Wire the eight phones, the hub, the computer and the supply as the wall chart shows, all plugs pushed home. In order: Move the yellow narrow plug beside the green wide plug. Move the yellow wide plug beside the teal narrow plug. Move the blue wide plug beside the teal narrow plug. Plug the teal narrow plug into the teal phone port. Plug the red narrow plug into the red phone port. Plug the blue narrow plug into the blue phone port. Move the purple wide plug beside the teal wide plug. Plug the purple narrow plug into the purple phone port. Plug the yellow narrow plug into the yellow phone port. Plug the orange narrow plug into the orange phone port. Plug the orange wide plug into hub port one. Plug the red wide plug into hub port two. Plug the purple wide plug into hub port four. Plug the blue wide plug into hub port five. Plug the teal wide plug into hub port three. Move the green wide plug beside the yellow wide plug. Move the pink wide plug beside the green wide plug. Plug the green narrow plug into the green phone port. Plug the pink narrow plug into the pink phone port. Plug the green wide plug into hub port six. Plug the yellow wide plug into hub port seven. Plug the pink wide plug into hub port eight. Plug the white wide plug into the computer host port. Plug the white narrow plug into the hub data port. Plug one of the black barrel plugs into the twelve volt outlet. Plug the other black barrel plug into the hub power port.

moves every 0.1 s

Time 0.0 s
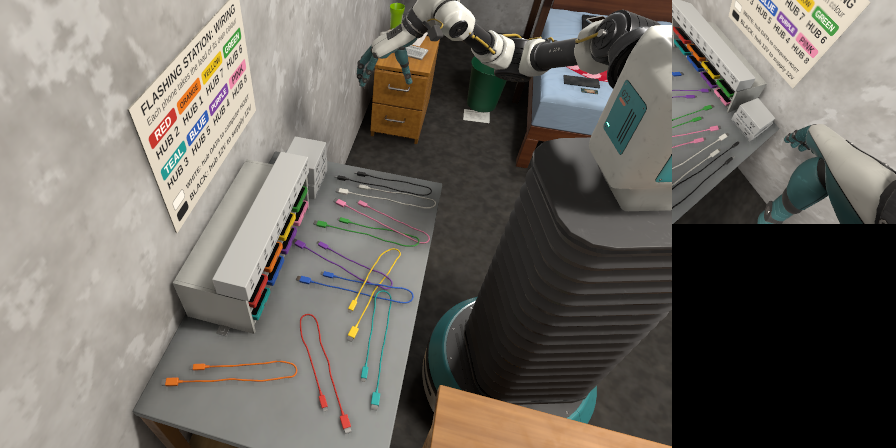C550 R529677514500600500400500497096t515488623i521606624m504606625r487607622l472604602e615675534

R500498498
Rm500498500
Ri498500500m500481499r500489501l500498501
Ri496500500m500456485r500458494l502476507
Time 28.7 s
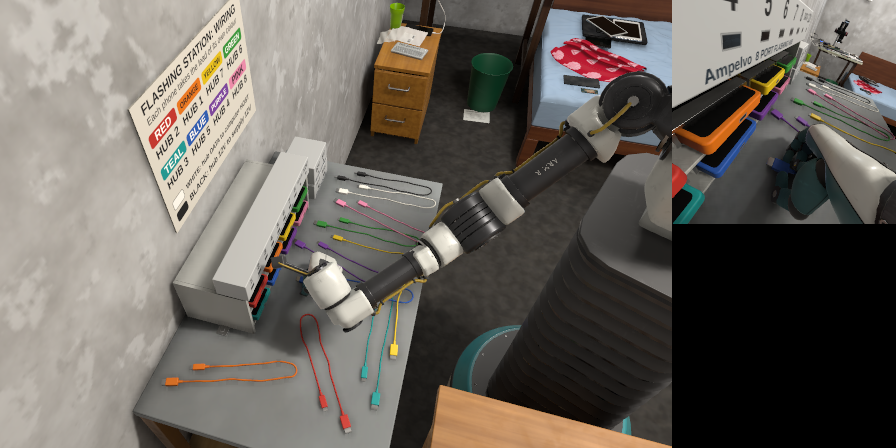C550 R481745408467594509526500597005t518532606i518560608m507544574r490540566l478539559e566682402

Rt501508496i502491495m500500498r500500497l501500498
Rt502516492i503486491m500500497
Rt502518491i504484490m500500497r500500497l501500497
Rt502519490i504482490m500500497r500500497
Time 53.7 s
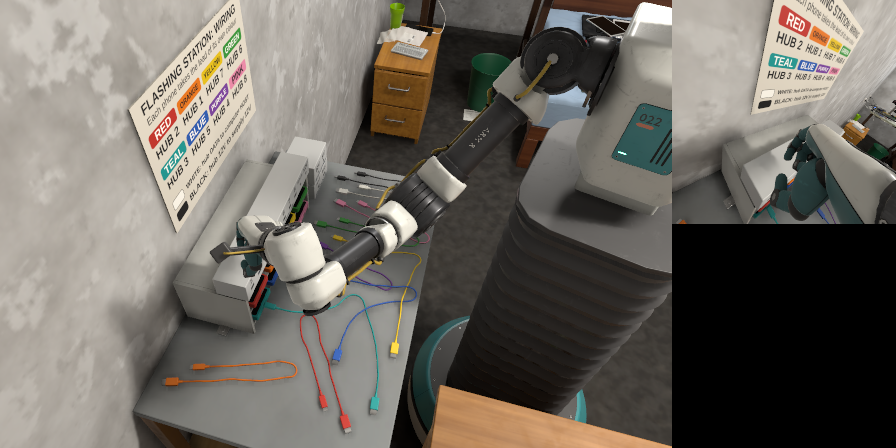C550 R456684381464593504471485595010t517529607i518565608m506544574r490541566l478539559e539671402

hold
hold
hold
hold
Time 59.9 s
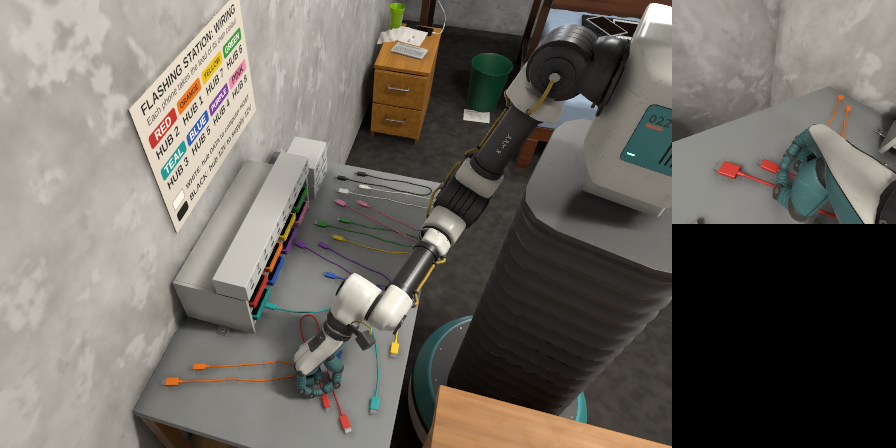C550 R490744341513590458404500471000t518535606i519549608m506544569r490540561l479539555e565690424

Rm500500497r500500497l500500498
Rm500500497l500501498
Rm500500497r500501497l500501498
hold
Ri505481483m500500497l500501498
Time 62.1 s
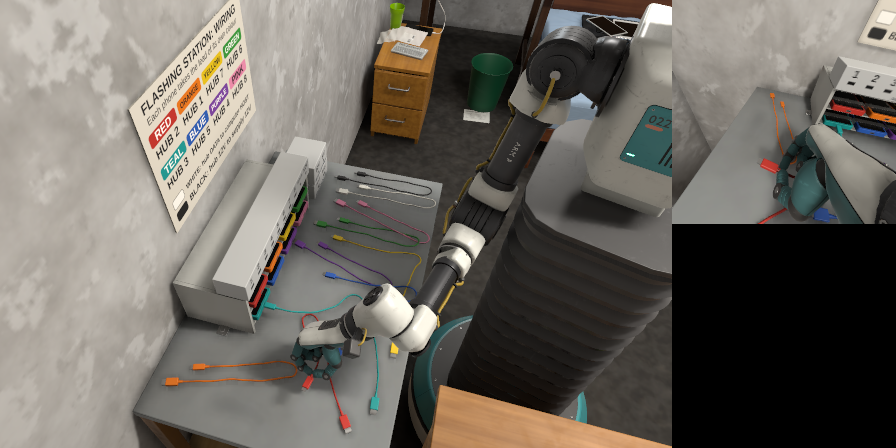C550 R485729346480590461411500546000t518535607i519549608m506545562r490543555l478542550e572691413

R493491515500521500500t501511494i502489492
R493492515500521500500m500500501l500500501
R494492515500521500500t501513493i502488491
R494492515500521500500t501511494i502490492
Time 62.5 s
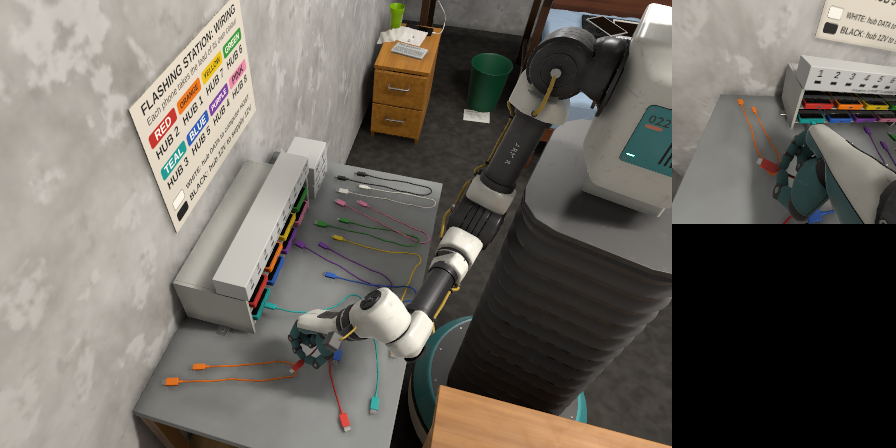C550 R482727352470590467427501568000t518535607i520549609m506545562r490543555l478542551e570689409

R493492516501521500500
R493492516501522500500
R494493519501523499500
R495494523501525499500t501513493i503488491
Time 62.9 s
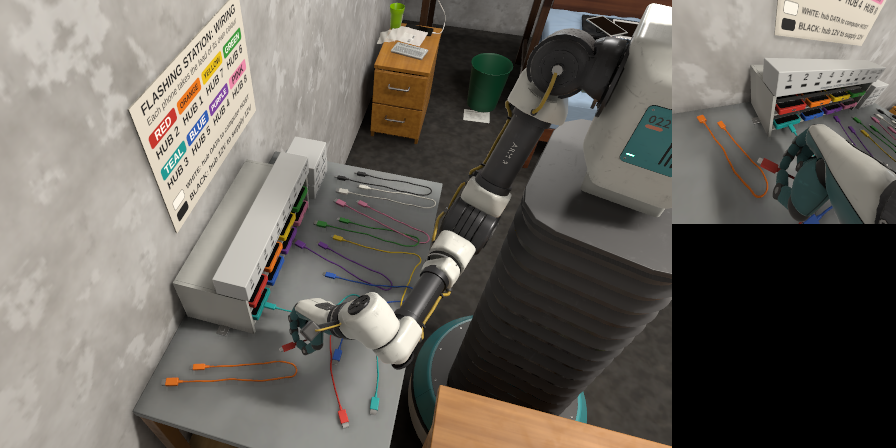C550 R478724361461590481456500590000t518535607i519549608m506545563r490543555l478542551e565687405

R495495527501527498500t501512493i503489491
R495497529501528498500t501511494i502490492
R495497529501528498500t501513493i503488491
R495497529501527498500t501515491i503486489
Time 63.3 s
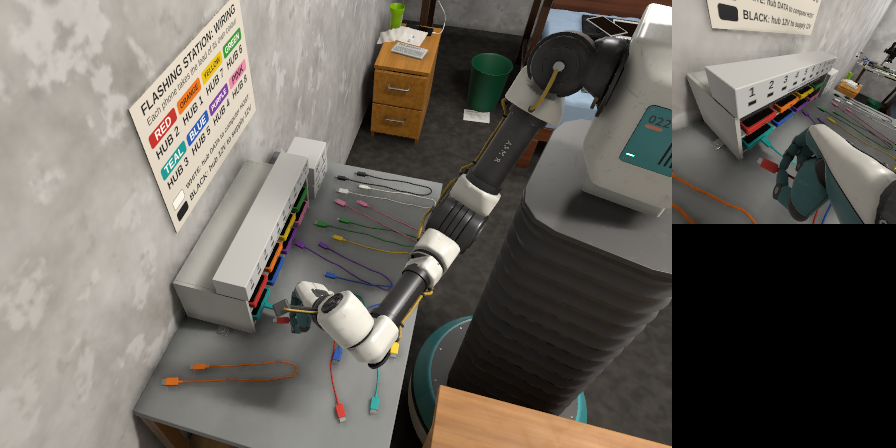C550 R476723373459591498495500600000t518535607i519549608m506545563r490543555l478542551e558683402

R496497527501525498500t502517490i504485488
R497497524500523498500
R498497517500517498500t501514492i503487490
R499497511500511499500t501511494i502490492l501500500
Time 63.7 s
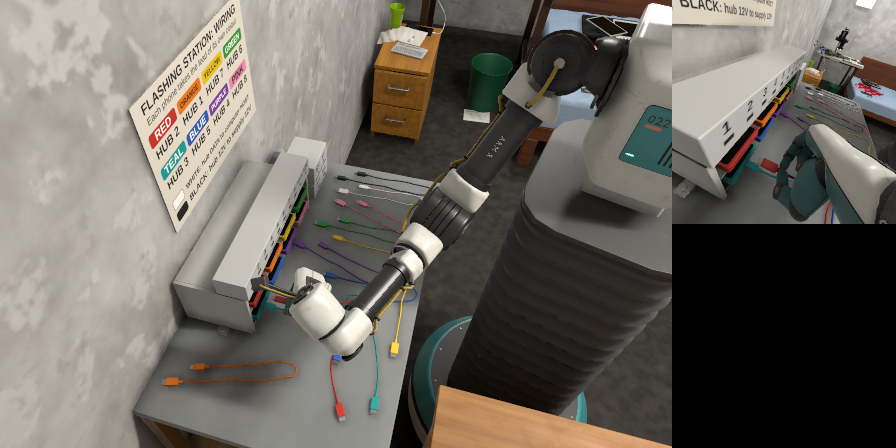C550 R474723382462592509523500597000t518535607i519549608m506545563r490543555l478542551e550678401

R500497506500505499500
hold
R501498500500500500500
hold
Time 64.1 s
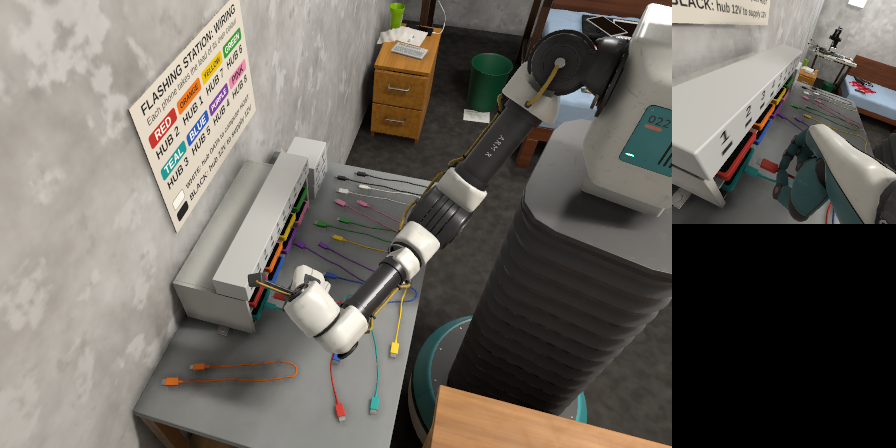C550 R474723384463592511527500596000t518535607i520549608m506545563r490543555l478542551e549677401

hold
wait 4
R499498502501499498500
R496498504502498497500
R493497505503498496500
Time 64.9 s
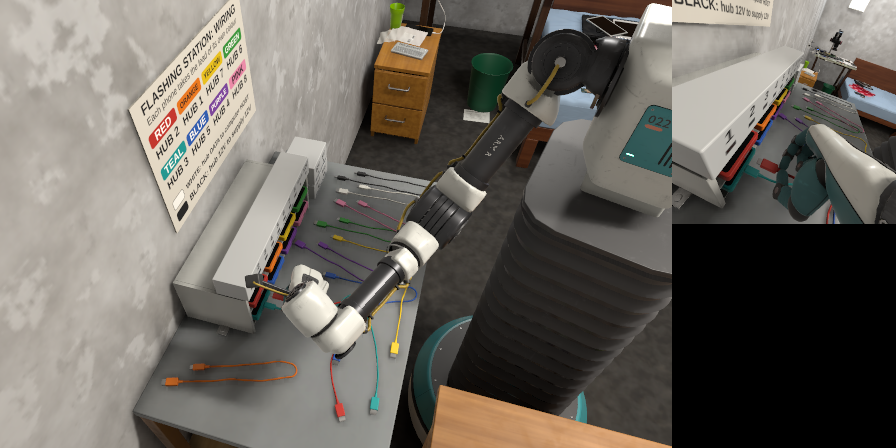C550 R473723384465593511526498597000t518535607i520549608m506545563r490543555l478542551e548676400

R493497505503498496500
R493497504502498497500
R494498504502498498500
R495497503
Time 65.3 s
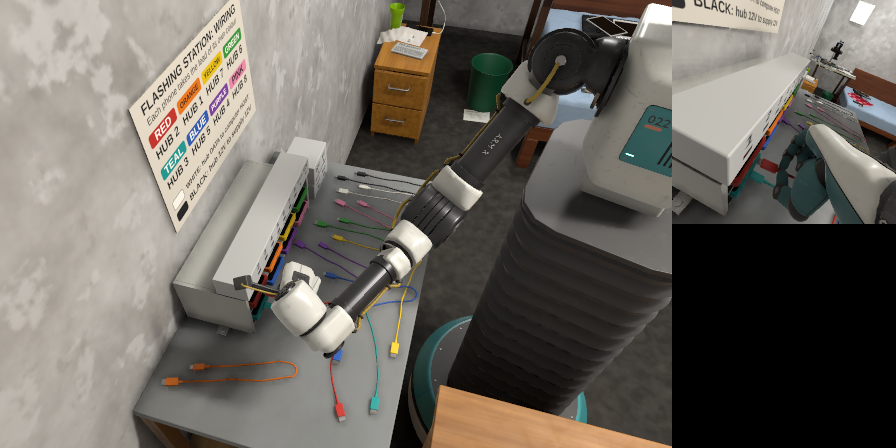C550 R470723386470594514523493597000t518535607i520549608m506545563r490543555l478542551e545674399

R496497502
R496498502
R494497502t501513493i502488491
R493497503t503515491i503486489
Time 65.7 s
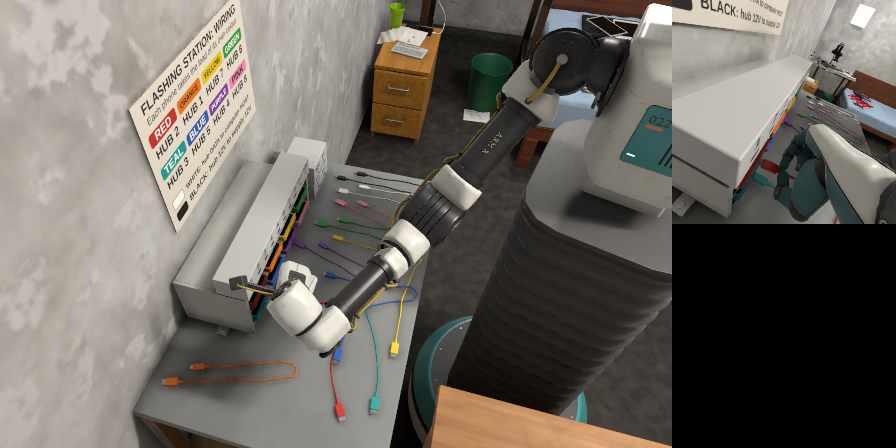C550 R468723386470594514522492597000t516534607i520549608m506545563r490543555l478542551e543672398

R493497503t503518489i503485488
R493497503t504520488i504484487
Rt503518489i503487489
R502498500t503519488i503487488
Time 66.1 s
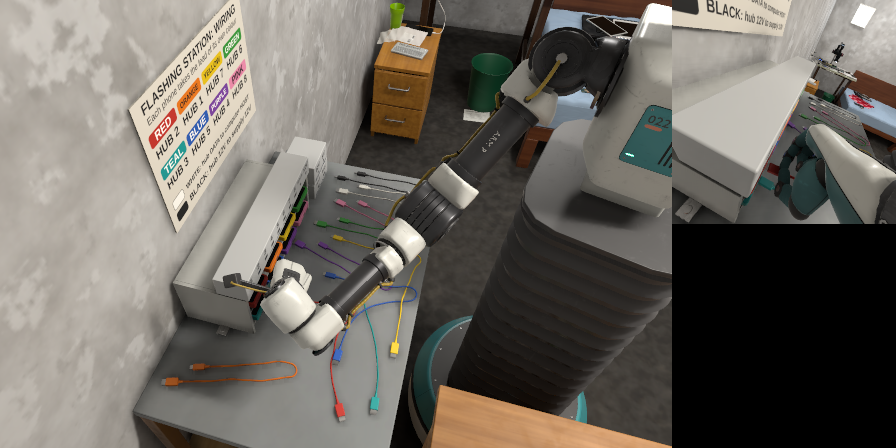C550 R465723387470594514522492597000t517538605i520547607m506545563r490543555l478542551e542671397

hold
Rt503516490i503488490
Ri503488490r500500501
Rm500499501l500499501
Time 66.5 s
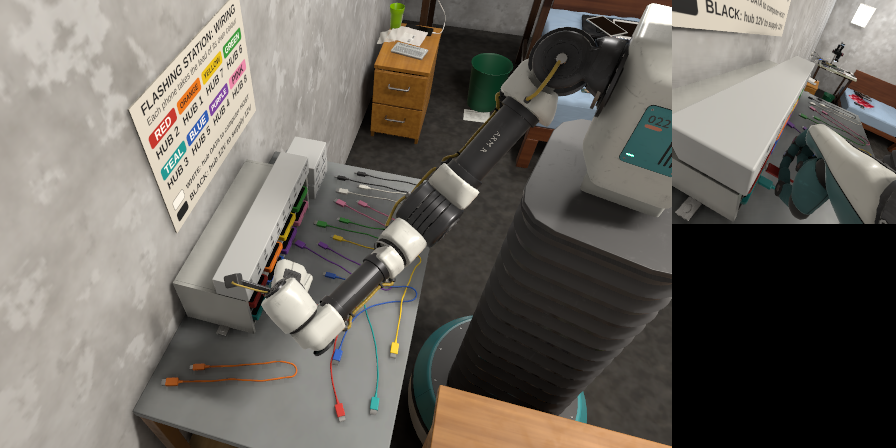C550 R466723387470594514522492597000t517539606i520548607m506545563r490543556l478542551e542671397

Rt503513492i503489492m500500499r500500499l500500499
Rt502509494i502493494m500501497r500501498l500501498
Rt501504497i501498497m500501497l500501498
Rt501500499i500501499m500501498r500501498l500501498
Rt501498500i500502501m500499501r500500501l501500501
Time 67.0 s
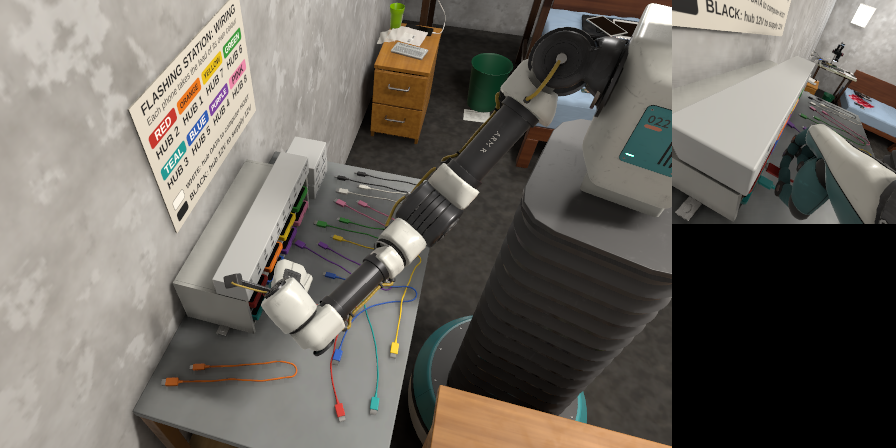C550 R466723387470594514522492597000t517539605i520549606m506546560r490544554l478543549e542671397

R500498501i500502501m500499504r500499503l501499503
R499498501m500498506r500498504l501498504
Rt501507496i501495496m500499505r500498504l501498504
Rt502514492i503488491r500499502l501499502
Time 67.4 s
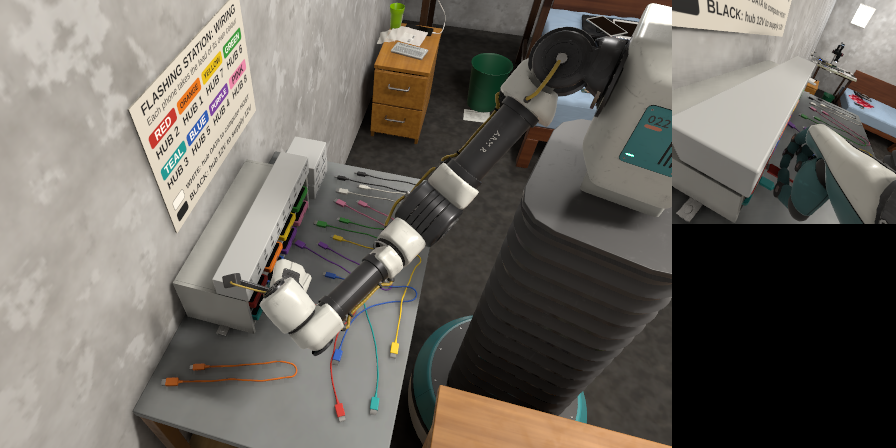C550 R465723387470594514522492597000t518538605i521550606m506544566r490542558l478541553e542671397

Rt503517489i503485488m500500499r500500499l501500500
Rt502513492i502489492m500500497r500501497l500501498
Rt501508496i502493496
Rt501503498i501497498m500500497r499501498l500501498
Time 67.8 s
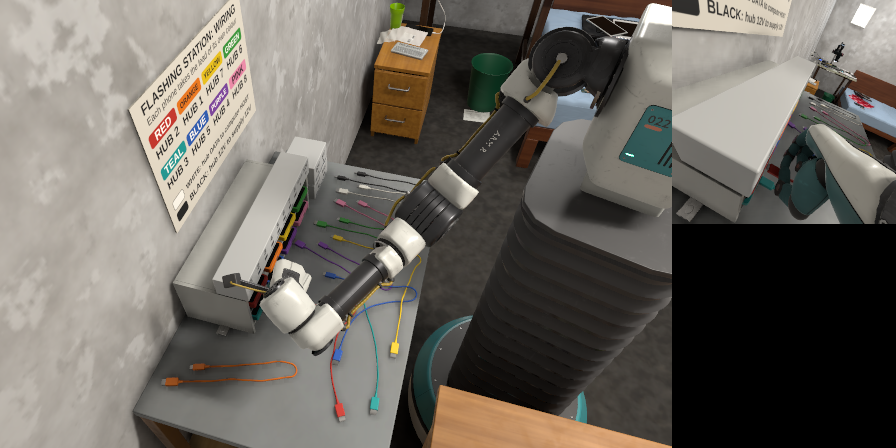C550 R465723387470594514522492597000t517539604i520549605m507544564r490542557l479541552e542671397

Rt500498500i500502501m500501497r499501498l500501498
Rm500501499r500501499l500500499
Rt500498501m500500503r500499502l501499502
Rt500501500i500499500m500499505r500498504l501499503
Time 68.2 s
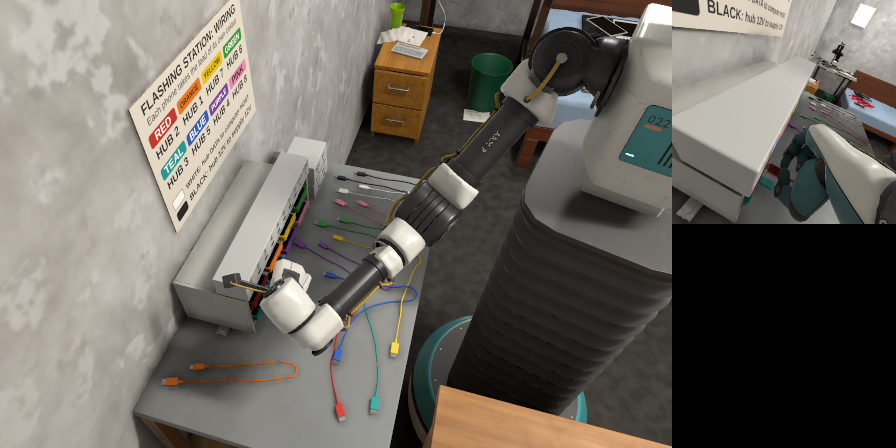C550 R465723387470594514522492597000t517537605i520551607m507545563r490543556l478541551e542671397

Rt501506497i501495497r500499503
R503498500t501508496i501492496m500500501r500501500
R505498499t501505498i501495497m500501497r500501498l500501498
R508498499t500500501i499500500m500500497r500501497
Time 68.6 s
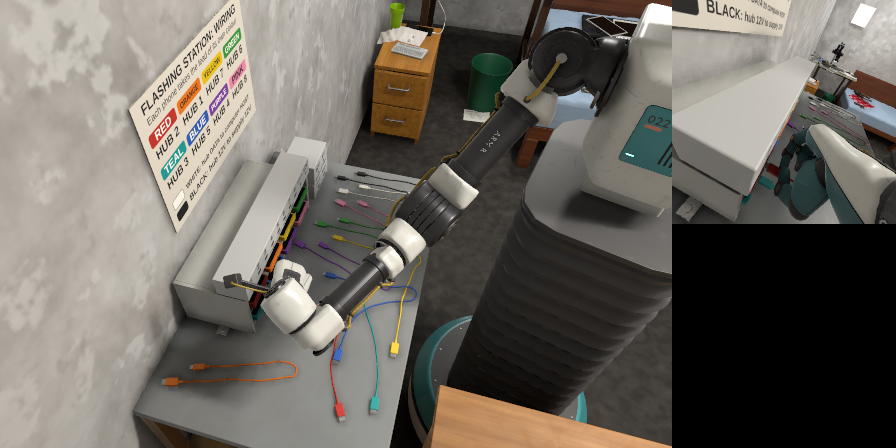C550 R466723387470594514522493597000t517538604i521549606m507544565r490543558l478541552e542671397

R510498499t500499501i498501501m500500498r500500499l500500499
R511498498m500500502r500499501l500499501
R510498498m500500503r500499503l501499502
Rt501503498i501497498m500500503l501499503
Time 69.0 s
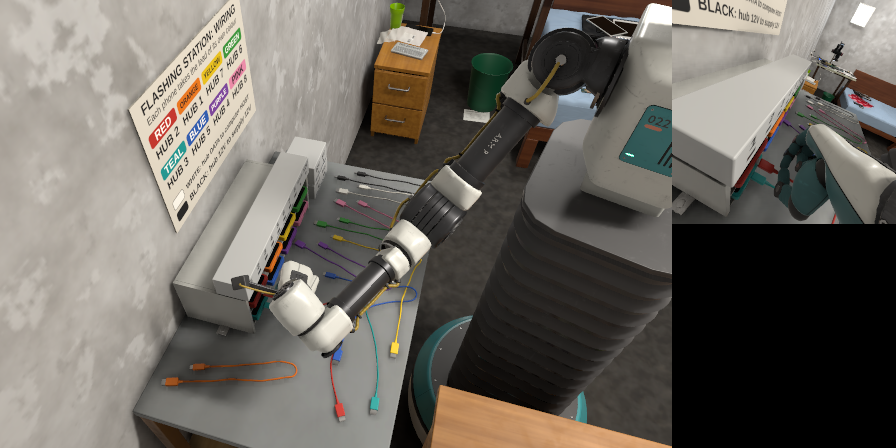C550 R470722386470594514522493597000t517537605i519550607m507544565r490542558l478541552e545674399

Rt501506497i501495496m500500501r500500501l501500501
R501498500t501506497i501495496m500500499r500501498l500501499
Rt500502499i500499499m500500497l500501498
Rt500499500i500501500
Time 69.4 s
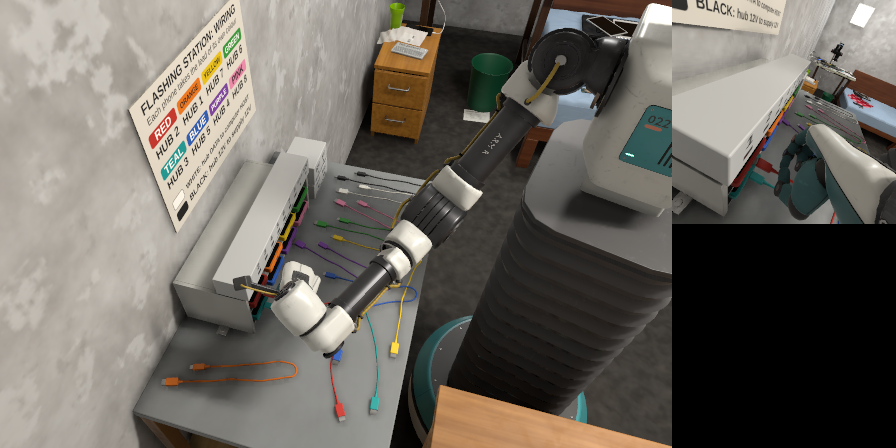C550 R470723386470594514522492597000t517538605i520550606m507544565r490543558l478541552e545674399

R502498500m500500501r500499500l500499500
Rm500500503r500499502l500499502
Rt500503499i500497498m500500503
Rt501506498i501494497m500500501r500500501l501500501
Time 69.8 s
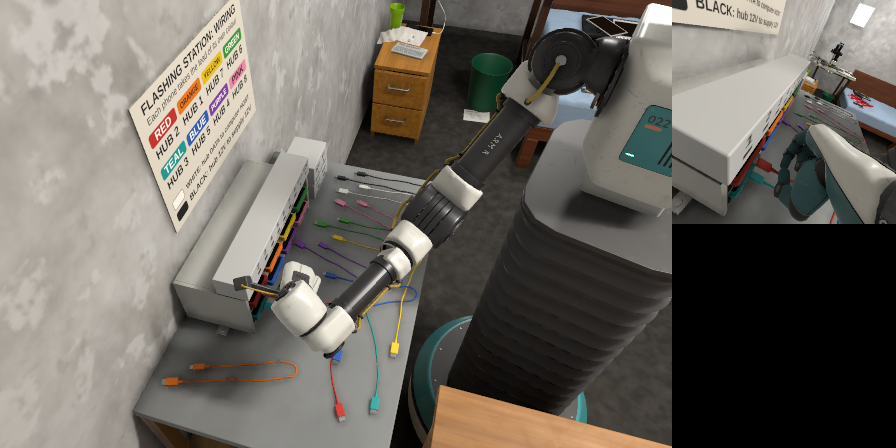C550 R470723386470594514522492597000t517537605i520551607m507544566r490542559l478540553e545674399

Rt501507498i501494497m500500498r500501498l500501499
Rt501504499i500497499m500500497r500500498
Rt500500499i499501499m500500499r500499500l501500500
R501498500499500501500t500494501i498509501m500499505r500499502l501498503
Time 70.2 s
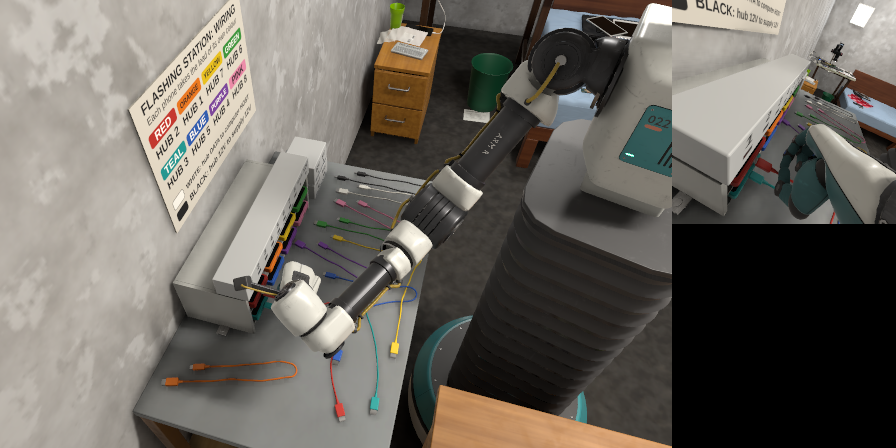C550 R470723386470594514522492597000t517539605i520549606m507544564r490542558l478541553e545674399

R500498500499501502500t500490502i498516501m500499508r500499507l501497504
Rt500490503i498514502m500500507l500499505
R500498501500500502500t500495500m500500505l500500504
R501498501499500502500r500500502
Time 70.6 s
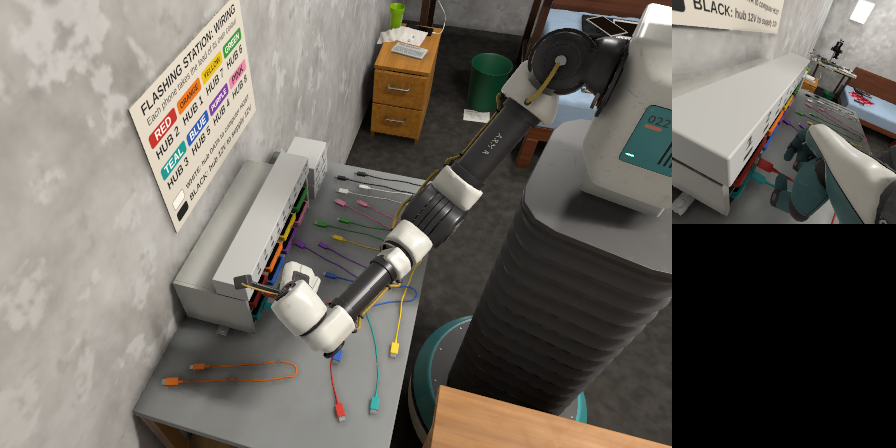C550 R469723386468594514523494597011t517528607i517566608m507543573r490541565l479539558e545674399

R501498500
R501498500500501501500
R500498500500501502500i500499500
hold
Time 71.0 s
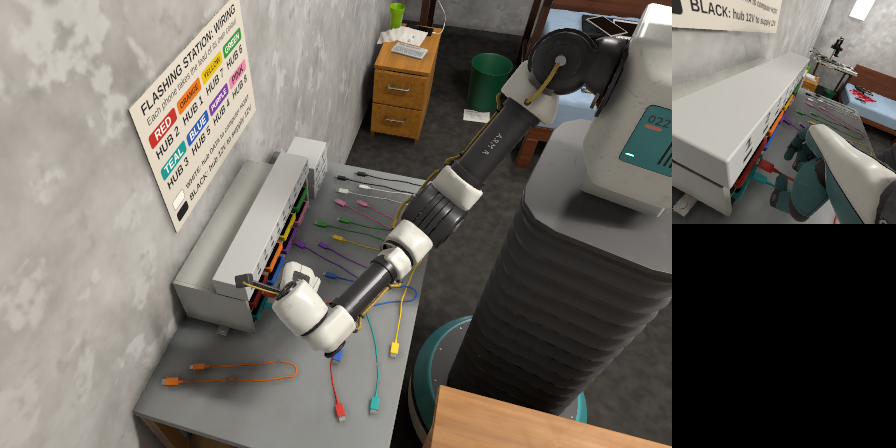C550 R469723386466593513524495597011t517528606i517566608m507543574r490540566l479539559e545674399

R501498501499500502500
R501498501
R501499500500501501500
R500498500500501501500
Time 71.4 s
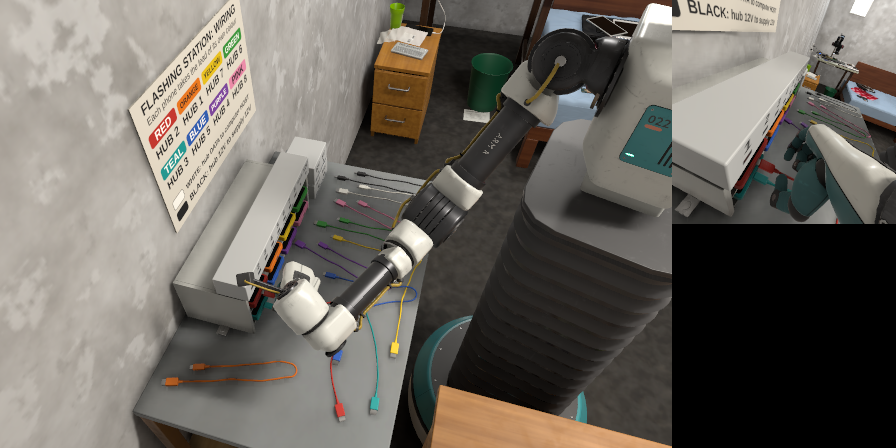C550 R469723386464593513525496597011t517528606i517565608m507543574r490540566l479539559e545675400

R500498500499501502500
hold
R501499500499500502500
hold
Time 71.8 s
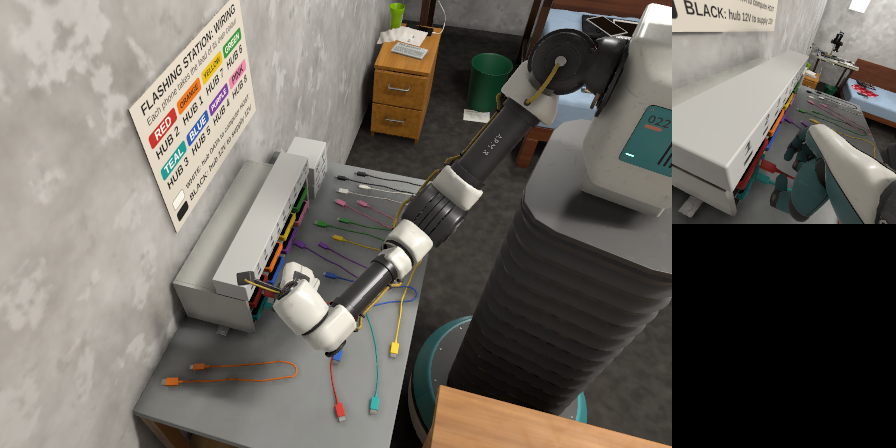C550 R468723386462592512526498597011t517528606i517565608m507543574r490540566l479539559e546675400

R501498500500500502500
R500498501500501502500
hold
R501498500499501501500
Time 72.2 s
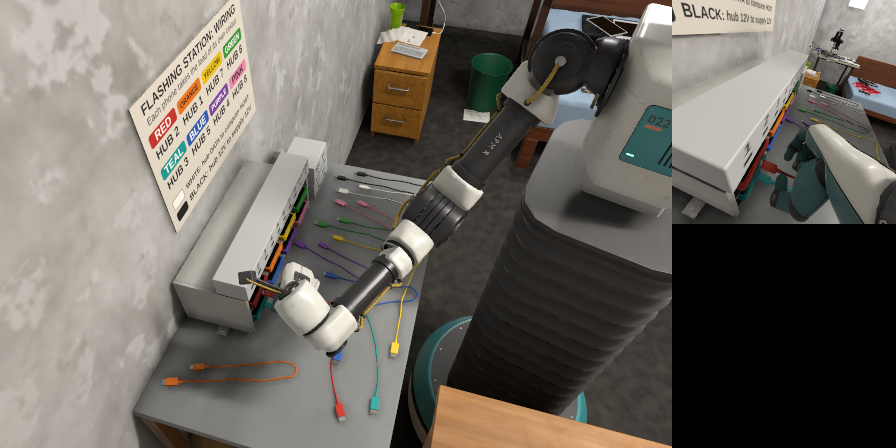C550 R468723386460591512527498596011t517528606i517565608m507543574r490540566l479539559e546675400

R501498500499501502500
hold
R501500501500500501500
R500501500500500501500
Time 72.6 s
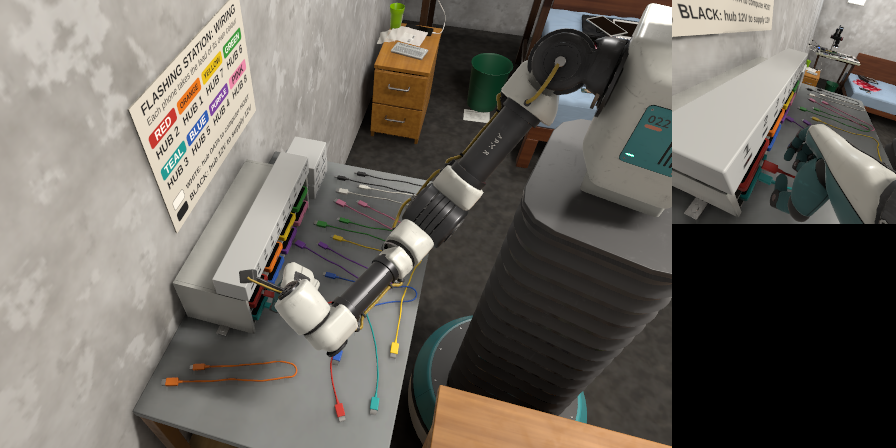C550 R468723386459590512527500596011t517528606i517565608m507543574r490540566l479539559e546675400

R501503500
R501503500
R502504500
R501503500
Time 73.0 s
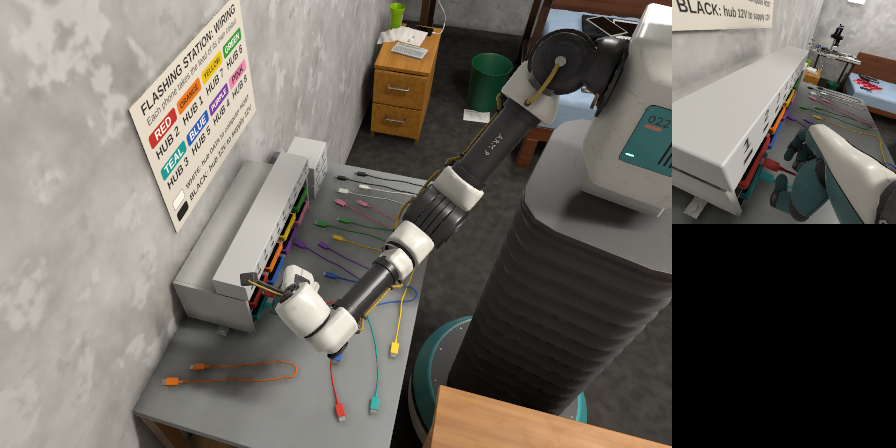C550 R467725386458590512527500596011t517528606i517565608m507543574r490540566l479539559e546675400

R501501500
hold
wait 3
R502499501500500501500t500505501i500495500
hold
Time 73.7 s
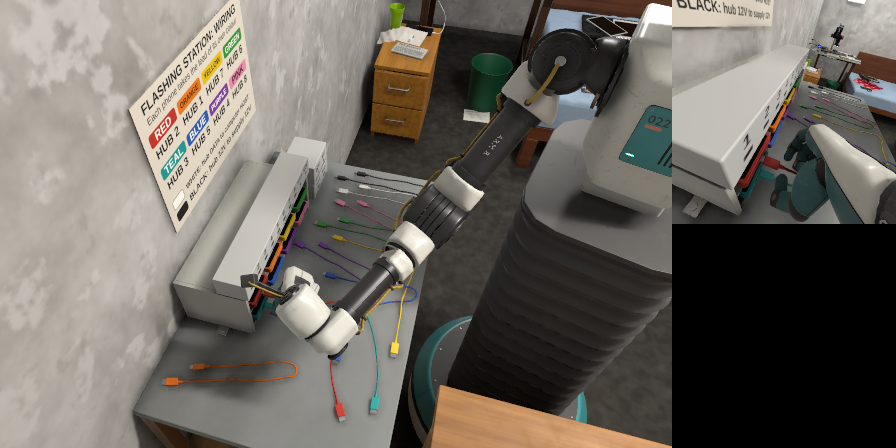C550 R467726386458590512527500596009t517530606i518564608m507543574r490540566l479539559e546675399

Ri501494500
Rt500502500i501494500
Ri501494499
Rt500502499i500494499
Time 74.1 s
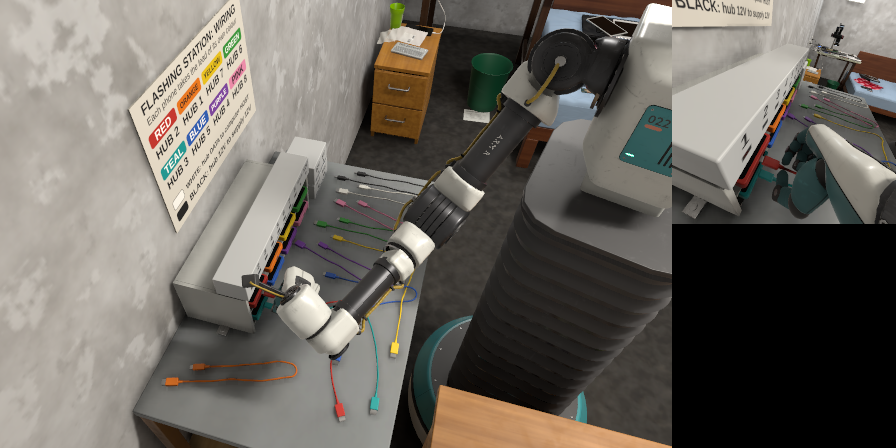C550 R468726386458590512527500596001t517534607i519557608m507543574r490540566l479539559e546675400

Rt500503500i500495500
Rt500503500
Rt500503500
Rt500504499
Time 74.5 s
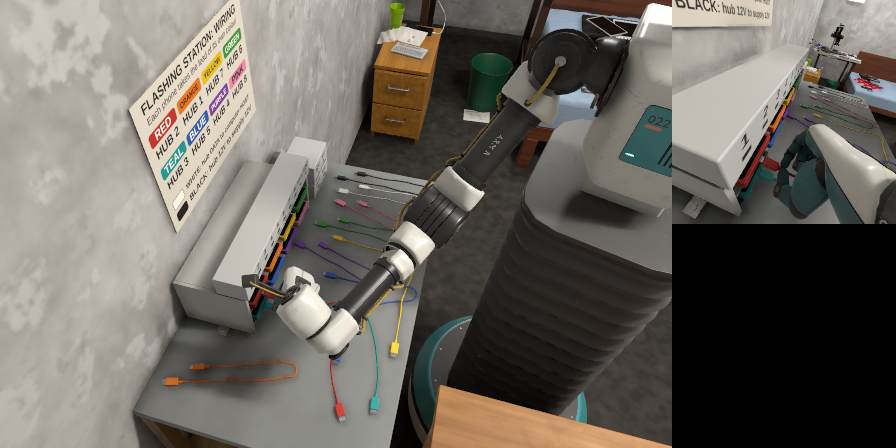C550 R468726386458590512527500596000t517537607i519552609m507543574r490540566l479539559e546675400

Rt501503497i501495497
Rt502510494i503489493m500500497r500500498l500500498
R501496500t503516489i504484488r500500497
R501494499t503518488i504483487m500500497l501500497
